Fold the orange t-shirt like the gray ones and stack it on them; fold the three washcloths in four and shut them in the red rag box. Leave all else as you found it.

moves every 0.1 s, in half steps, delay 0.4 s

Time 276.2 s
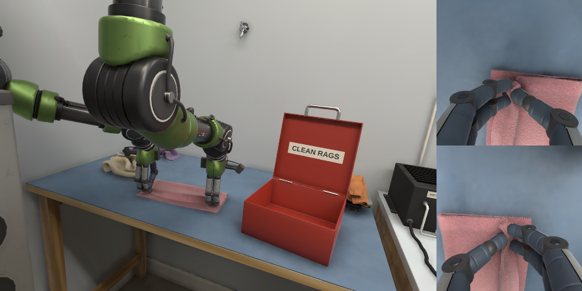C514 R505597436500600500485500401000t500489646i512506647m488506647e474512342 L450598452500600500529500596000t500511645i512495646m488496646e374513395

R501502502t500516491i500490494m500489493 L500502504t500486492i500509494m500509494
R502502504t500497498i500509499m500508499 L501502506t500504498i500490499m500490499
R502502504t500482500i500519500m500519500 L501502506t500518500i500480500m500477500
R500502504t500479500i500523500m500523500 L501500506t500521502i500476501m500477501
R500500504t500482501i500523501m500522500 L502500504t500521502i500477501m500476501
Rt500492500i500512500m500511499 L501498502t500515501i500486501m500482500
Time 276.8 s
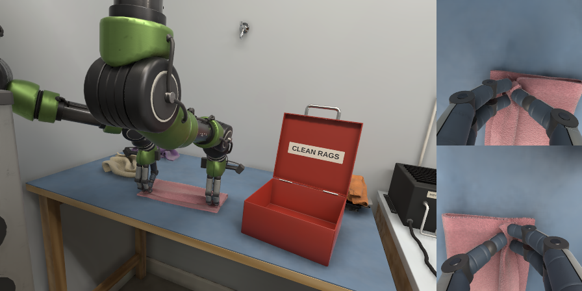C514 R505597436500600500485500401001t500489645i512507646m488508646e474512343 L450598453500600500529500596000t500511644i512493645m488494645e375513395

R499498503t500497500i500503500m500503500 L501500502t500510501i500497501m500486500
Rm500498500 Lt500504500i500500501m500496500
R501498502t500501500 L501500502t500490499i500507499m500509500
Lt500497500i500503500m500503501
Lt500496501m500504501
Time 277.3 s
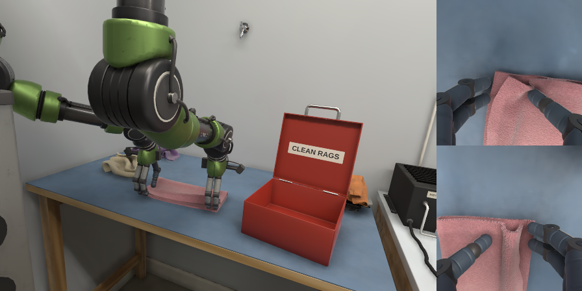C514 R506598437500600500485500401045t500469645i512531646m488531646e474513344 L450598454500600500529500596052t500535645i512467647m488465646e375513396

Lt500496500i500504500m500503500
Lt500487497i500510498m500510498
Lt500499500i500499500m500502500
Lt500504500
Lt500508502
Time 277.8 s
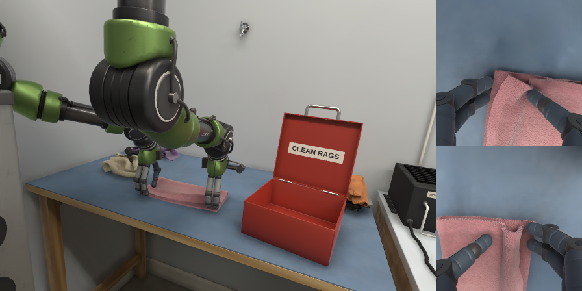C514 R506598438500600500485500401043t500470645i512530646m488529646e475513344 L451598454500600500529500596043t500530646i512472647m488469647e376513396

Lt500506501
Lt500504501
hold
hold
R498490501t500495500i500504500m500505500 L497488499t500506500i500495500m500495500
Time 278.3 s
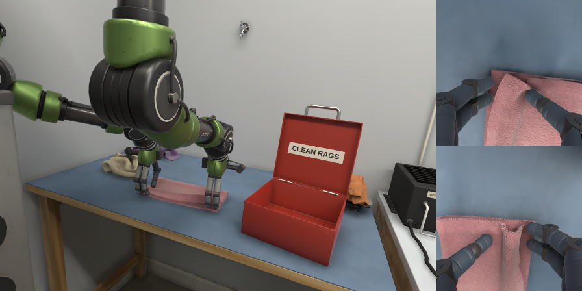C514 R506597438500600500485500401043t500470645i512530646m488529646e475513344 L451598454500600500529500596042t500530645i512471647m488471647e376513396

R496480502 L497476499t500516500i500487500m500487500
R493470503 L496466500t500527499i500479500m500479500
R491464504 L495460498500498500500t500527499i500475500m500475500
R489464505500494500500 L491458500500492500500t500515499
R490464507500486500500 L490456503501486497500t500505500
R487466511500478500500 L486454509501480497500t500499500
R485466514500470500500 L483450515501474497500
